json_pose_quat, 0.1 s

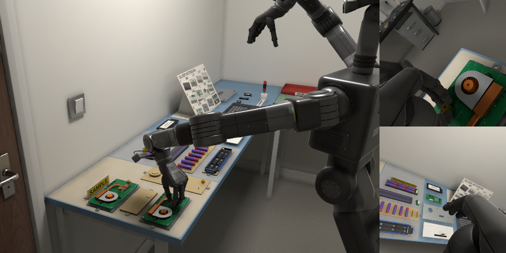R 371 7 551, 0 0 -100, 100 0 0, 96, tips 15 -12 123, 21 106 124, 4 106 125, -13 107 122, -28 104 102. L 375 464 36, -1 -1 -100, 100 1 -1, 8, tips 14 -35 124, 24 -58 125, 7 -58 125, -10 -43 56, -22 -42 51. Base. Camera -378 1147 725, 65 -66 -37, -70 -71 3
{"right": {"position": [0.371, 0.007, 0.551], "rotation": [0.000, -0.706, -0.708, 0.001], "gripper": 0.096, "thumb": [0.015, -0.012, 0.123], "index": [0.021, 0.106, 0.124], "middle": [0.004, 0.106, 0.125], "ring": [-0.013, 0.107, 0.122], "little": [-0.028, 0.104, 0.102]}, "left": {"position": [0.375, 0.464, 0.036], "rotation": [0.001, -0.705, -0.709, 0.005], "gripper": 0.008, "thumb": [0.014, -0.035, 0.124], "index": [0.024, -0.058, 0.125], "middle": [0.007, -0.058, 0.125], "ring": [-0.010, -0.043, 0.056], "little": [-0.022, -0.042, 0.051]}, "base": [0.000, 0.000, 0.000]}

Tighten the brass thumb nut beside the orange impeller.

{"left": {"position": [0.375, 0.464, 0.038], "rotation": [0.001, -0.629, -0.777, 0.006], "gripper": 0.011, "thumb": [0.015, -0.033, 0.124], "index": [0.024, -0.060, 0.125], "middle": [0.007, -0.060, 0.125]}}
